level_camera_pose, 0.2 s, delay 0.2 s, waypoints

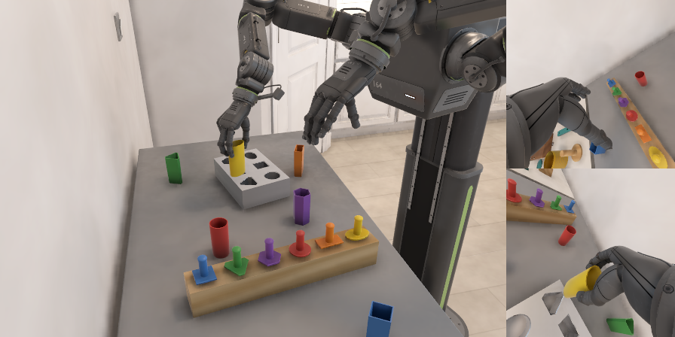R -57 443 928, 0 100 0, -65 0 -76, 42, tips 13 13 104, 20 66 105, 5 68 105, -8 34 48, -18 35 43. L 125 278 648, 0 100 0, 89 0 45, 81, tips 13 10 103, 18 -89 104, 3 -90 105, -11 -90 102, -24 -88 86. Base. Camera 610, -2 47 88, 100 4 0
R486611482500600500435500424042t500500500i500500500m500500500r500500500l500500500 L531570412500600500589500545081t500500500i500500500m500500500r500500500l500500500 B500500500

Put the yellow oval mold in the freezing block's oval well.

R488608494500600500464500407028t501514498i499494499m500492498r500501499 B500499500
